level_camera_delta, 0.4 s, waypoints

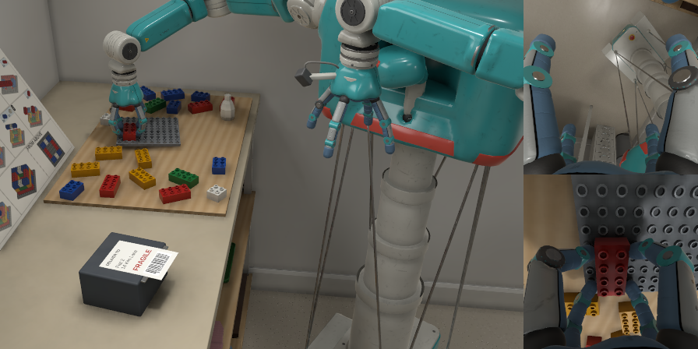R -314 697 1371, 0 100 -1, 82 -1 -57, 46, tips 0 -29 123, 32 0 123, 0 31 123, -29 0 122. L 163 452 892, 0 100 0, -83 0 56, 126, tips 0 73 123, 73 0 123, 0 -73 123, -73 0 123. Base. Camera 1541, 2 51 86, 100 -4 0

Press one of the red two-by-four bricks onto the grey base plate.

R484471559500468500519t500489500i507500500m500508500r489500500 L500500500 B500500500
